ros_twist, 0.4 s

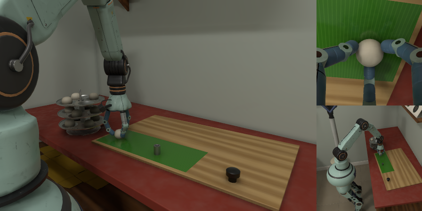R 444 279 37, 0 0 -100, 31 95 0, 36, tips 0 -25 147, 23 14 147, -22 13 147. Base. Camera -78 -383 362, 72 64 -26, 66 -75 -1

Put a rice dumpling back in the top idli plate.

twist: {linear: {x: -0.002, y: 0.005, z: 0.020}, angular: {x: 0.00, y: 0.00, z: 0.00}}
gripper: {position: 0.019}
thumb: {thumb_x: 0.000, thumb_y: 0.010, thumb_z: -0.008}
index: {index_x: -0.020, index_y: -0.013, index_z: -0.011}
middle: {middle_x: 0.019, middle_y: -0.013, middle_z: -0.011}
cmd_vel: {linear: {x: 0.000, y: 0.000}, angular: {z: 0.000}}
